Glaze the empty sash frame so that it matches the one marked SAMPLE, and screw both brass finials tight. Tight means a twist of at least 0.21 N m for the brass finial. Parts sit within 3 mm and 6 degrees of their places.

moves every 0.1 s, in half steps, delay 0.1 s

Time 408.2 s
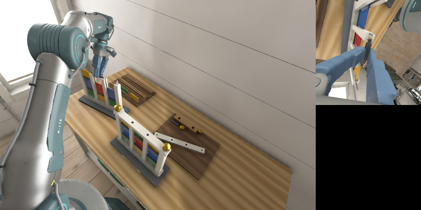C547 R432629417481591464458459419010e443551347

hold
R501496497
hold
R501504497
R501518497
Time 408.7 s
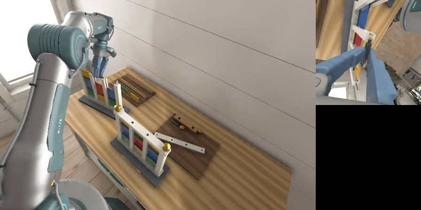C547 R432629417481591464458459419010e443551347

R501536497
R501550497
R500550496
R500542496
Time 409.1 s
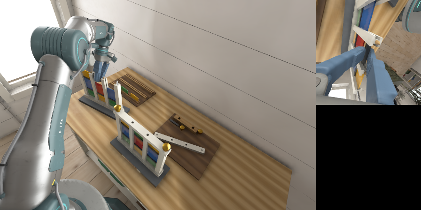C547 R432638417481591464458459419010e443553348

R501524497
R501508497
hold
hold
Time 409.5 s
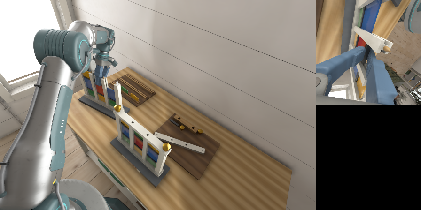C547 R432643417481591464458459419010e443555349

R501498497500500500506
hold
hold
R500496496
hold
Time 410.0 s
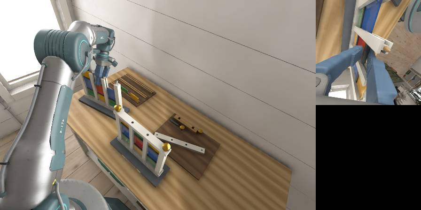C547 R432643417481591464458459419016e443555349

hold
hold
R501476497
R502452499
R504420507500506500500
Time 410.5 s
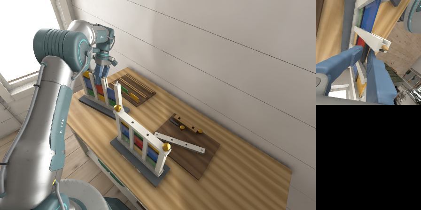C547 R432640417481591464458459419016e443555349

R507402519500518500500
R523402542502544499500
R540422556502570499500
R560468536501584502500
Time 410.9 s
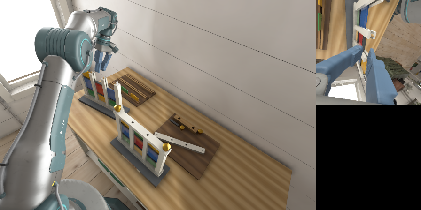C547 R435622424475592469442460429016e445554348

R573508505501586501500
R587536479502586501500
R597548470501584498500
R605556467501584498500
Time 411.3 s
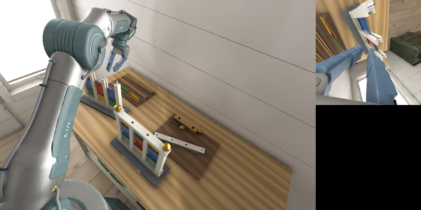C547 R450625425462592489412460474016e456546342

R605556468500582498500
R604554467502582498500
R606554465502582498500
R607554463500582498500
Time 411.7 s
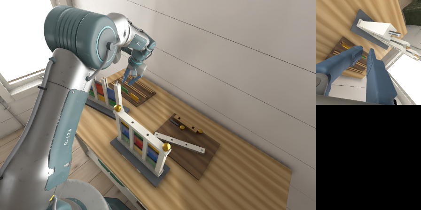C547 R471637419462592511412461527016e465536331

R608556464499580496500
R607554466500580496500
R607554465500582497500
R607554464499582499500
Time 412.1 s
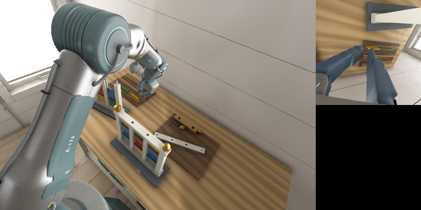C547 R493649412475593529441462571016e473533325

R607556464498582499500
R609556464499580497500
R609556461499582497500
R609556462498582498500
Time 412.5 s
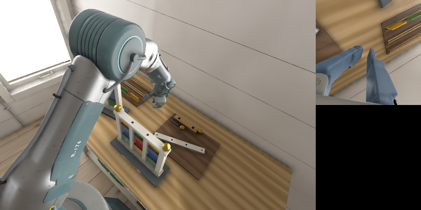C547 R515661405495593536489463592016e480534322

R606556463498582498500
R603554463498578498500
R596550465498572499500
R577538471499558498500
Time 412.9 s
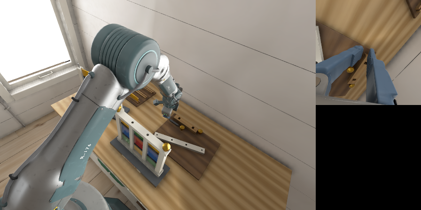C547 R536672397514594532541465584016e488540324

R553526480499540498500
R526510489499522498500
hold
hold
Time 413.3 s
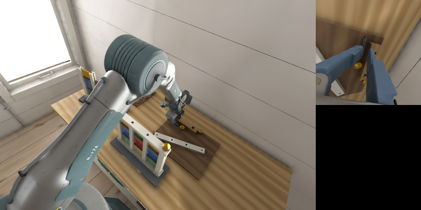C547 R546677393522594527561465571016e492545325

R497498500
hold
hold
hold
R496498501
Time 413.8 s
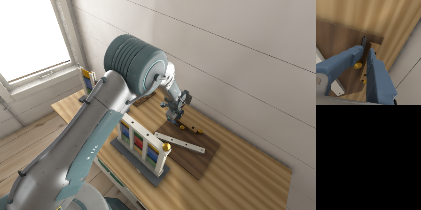C547 R546677394522594527561465572016e492545325

hold
hold
hold
R500514497
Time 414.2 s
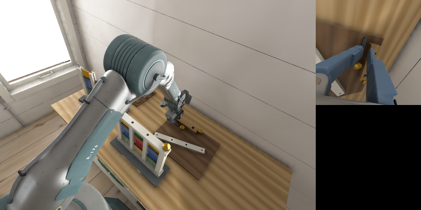C547 R546677394522594527561465572016e492546326

R500532497502498499500
R499542496
R497536497
R497532497
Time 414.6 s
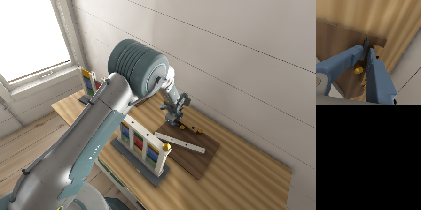C547 R546682394523593528560464572016e493548327

R497538497
hold
hold
hold
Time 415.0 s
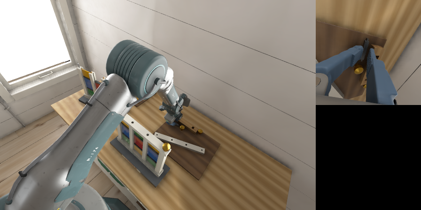C547 R546682394524592530559461571016e494549328

R496520495
R496498495
R500456500
R499410498495500504492
R491430489478500518500
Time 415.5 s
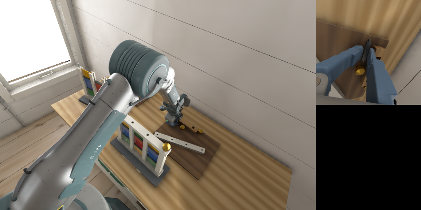C547 R546681394522593527560465572016e493548327

R487478485460500533500
R490508488458500534500
R491512489469500526500
R492504491483500514500
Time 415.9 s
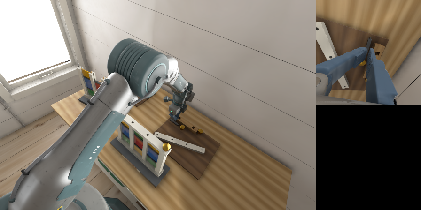C547 R544674392506600508564490577006e494550328

hold
hold
hold
hold
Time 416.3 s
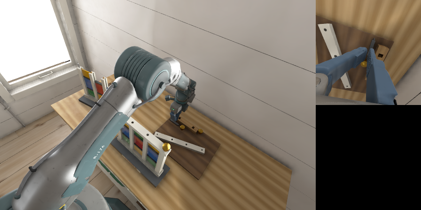C547 R544674391500600500564500577006e496554330

R498514501
R500530503
R501542504
R503540503
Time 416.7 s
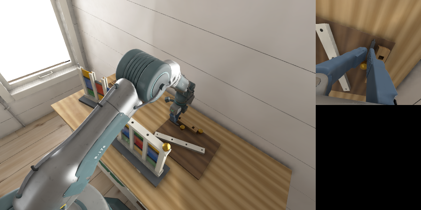C547 R544679391500600500564500577006e496556331

R501530502
R499518498
R499506498
hold
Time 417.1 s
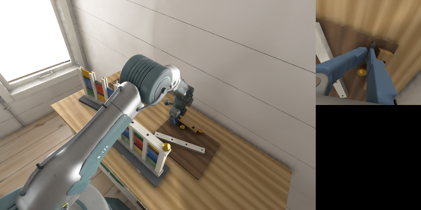C547 R544684392500600500564500577006e498560332

R499500498
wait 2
R494500492
R487500485
R483500480
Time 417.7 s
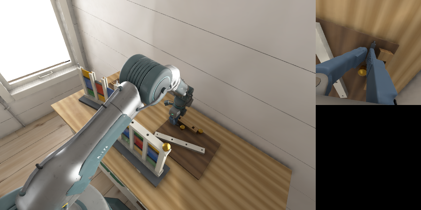C547 R544684391500600500564500577006e498560332

R483500480
hold
hold
hold
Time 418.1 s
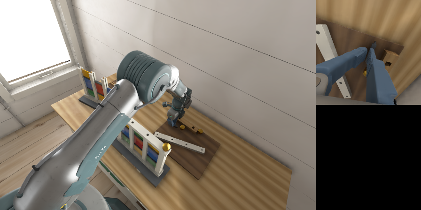C547 R541684388500600500564500577006e497557331

hold
R497484497502502499500
R499470498506502495510
R505462506522504479500
R512470511537508466500
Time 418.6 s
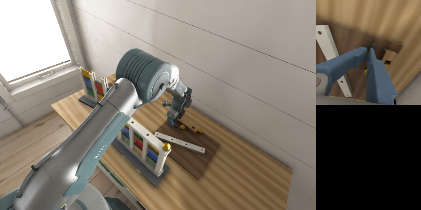C547 R541682388501600502564498576008e496554330

R512478511538508467500
R509486510527506476500
R508494509515504487500
hold
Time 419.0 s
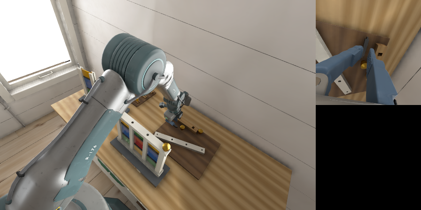C547 R544678390522595523565468569016e491545325

hold
hold
R497512497
R497528497
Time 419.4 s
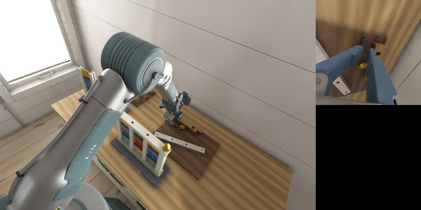C547 R544678391524594525564465568016e491544325

R497538497
R499534499
R499524499
R499516499
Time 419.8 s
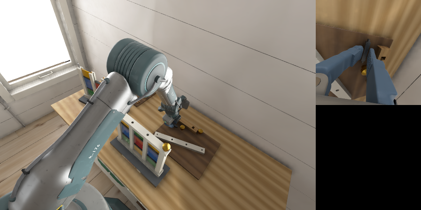C547 R544685391524594525564465568016e493548328

R499506499
hold
hold
R497502497500500500493
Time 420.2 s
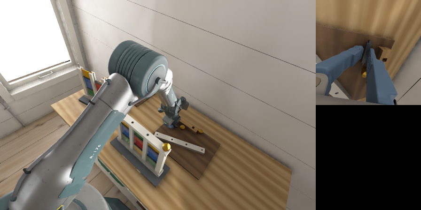C547 R544687391524594525564465568016e493550328

hold
hold
hold
R499500499500500500497
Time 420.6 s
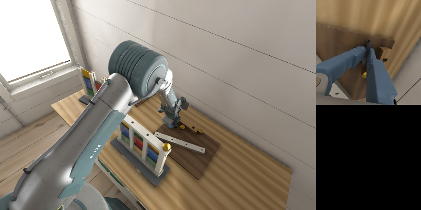C547 R544687391524594525564465568010e493550328

hold
hold
hold
R499478499
R494456500500496500500
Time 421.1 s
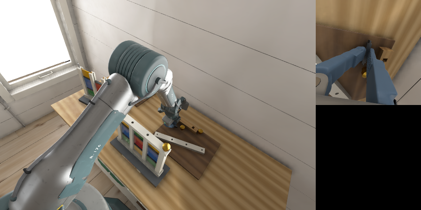C547 R544687391524594525564465568010e493550328

R477436505500480500500
R456432508500462500500
R439432512500446500500
R429438514500436500500
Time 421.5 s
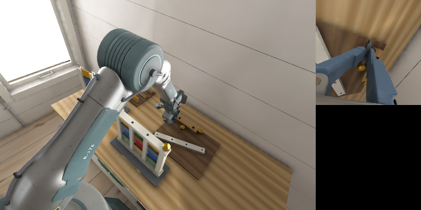C547 R538675392520594529551465578010e490542324

R421440518500430500500
R415436520502424499500
R409432518502418501500
R408430518500416502500
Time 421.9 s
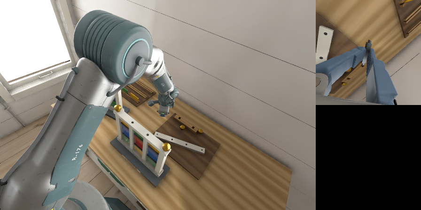C547 R523663396504593536507464593010e483534319

R408430519500418502500
R409430517500418502500
R408430515499418502500
R408430514499418502500
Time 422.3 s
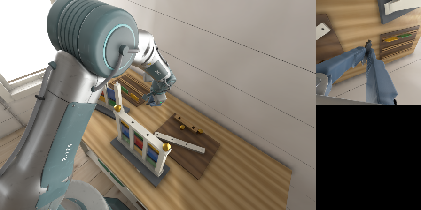C547 R504649399483593532455464582010e477528316

R409430513501418503500
R410432512500418503500
R410432512500418503500
R411432510498418501500
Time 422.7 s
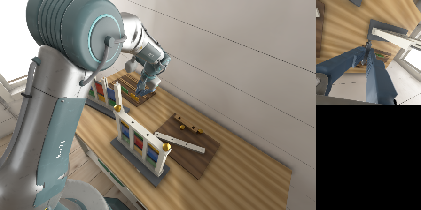C547 R486636403468593518418463545010e471526317

R412432510498418501500
R414432511499418502500
R415432510498418502500
R418432510498418502500
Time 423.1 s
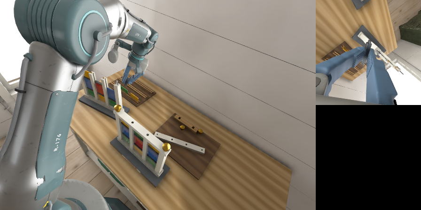C547 R469622405463593498407463493010e464527321

R430444506498418502500
R449462504498418501500
R459490503499420502500
R456516502499422502500
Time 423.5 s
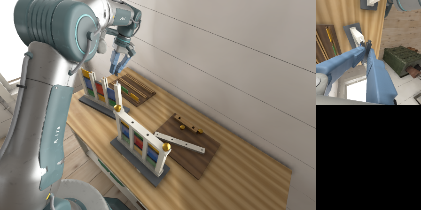C547 R456612407470593477426462444010e457532329

R462536501498436499500
R480540499499452498500
R498528497500472500500
hold
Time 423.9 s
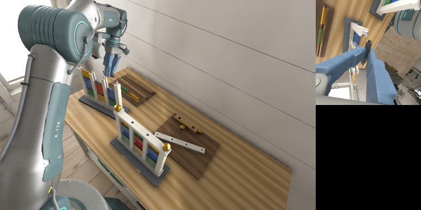C547 R450620408482592466456461419010e451539337

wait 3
R501498497
hold
R503498496
hold
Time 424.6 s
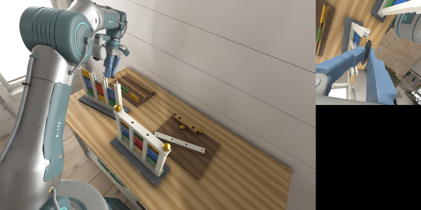C547 R450620408482592466457462418010e451539337

R502496495
R502496495
hold
hold
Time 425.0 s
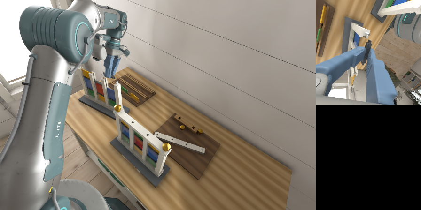C547 R450620408482592466457462418010e451539337

R499512498498500501500
R499526498496500502500
R499534498496498502500
R501528497
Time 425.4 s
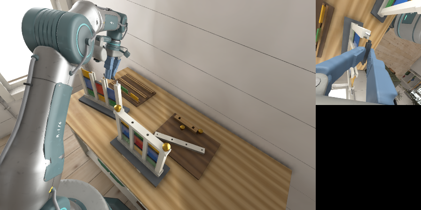C547 R450623408482592465458460419010e451541338

R500522496
R500516496
R501510497
hold
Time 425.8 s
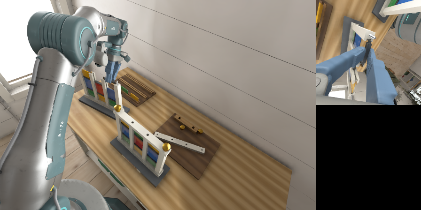C547 R450629408482591464458459419010e451542340

hold
hold
hold
R501510497
R501526497
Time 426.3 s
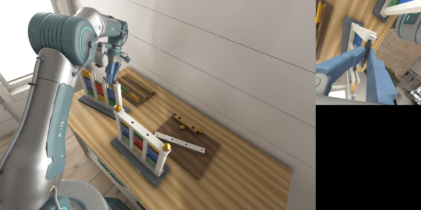C547 R450629408482591464458460419010e451543340

R500544496
R501552497
R500548496
R501534497501500502500
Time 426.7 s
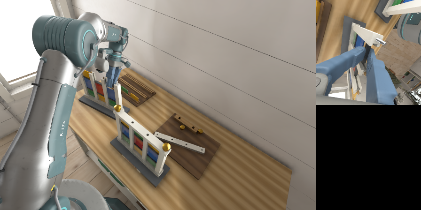C547 R450637408482591464458459419010e451545342

R499514498
R501504497
hold
hold
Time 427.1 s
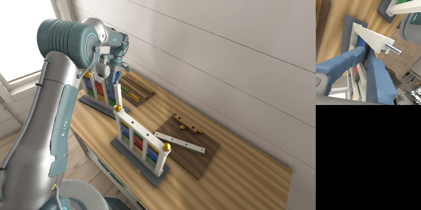C547 R450642408481591464459459418010e452547343

hold
R501498497500500500507
hold
hold
hold
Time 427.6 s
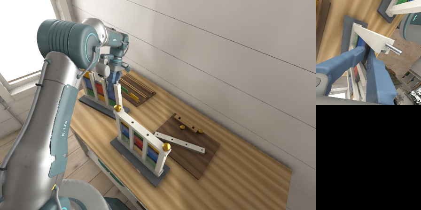C547 R450643408481591464459459419015e452547343

hold
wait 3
R501476497
R501452497
R501418497502502499500
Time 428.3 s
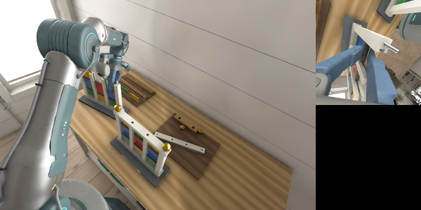C547 R450640408481591464459459419017e452547343

R502406504504502498505
R513436538511506494500
R526490576516510492500
R534536602517512489500
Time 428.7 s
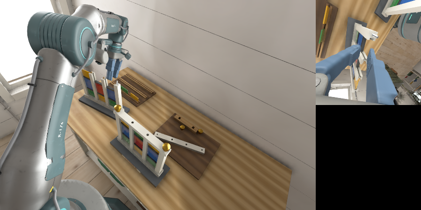C547 R452626413483594469455465418022e451542340

R534556605519512489500
R529570597521512488500
R526580585520512487500
R519596573520512487500
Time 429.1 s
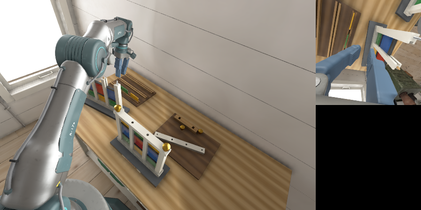C547 R458638433488598482446478419022e454559350

R512606564520512487500
R507608551518512487500
R505604544519510489500
R504582532515508491500
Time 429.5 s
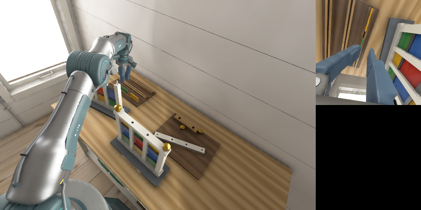C547 R461659446496600494438492422022e453573357

R503556520511506494500
R502526509
R501508502
R500498497502500499500
